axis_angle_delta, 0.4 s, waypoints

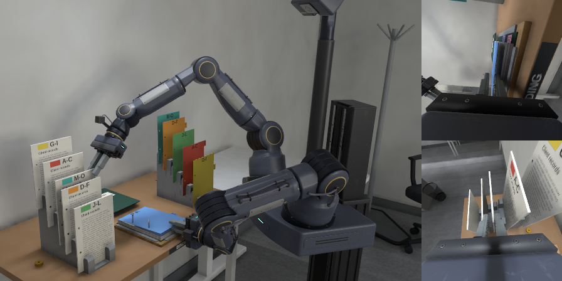R 689 -141 276, 55 44 -71, 62 -79 -1, 14. L 420 -158 46, 63 -78 -5, -3 4 -100, 11. Base. Camera 718 1175 746, -29 -92 -27, -95 29 4

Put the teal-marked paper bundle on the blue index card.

right position: 0.0 0.0 0.4; rotation: -0.41 0.54 0.73 0.6; gripper: 0.0
left position: -0.3 0.1 -0.2; rotation: 0.78 0.62 0.07 0.1; gripper: 0.7
base: 0.0 0.0 0.0
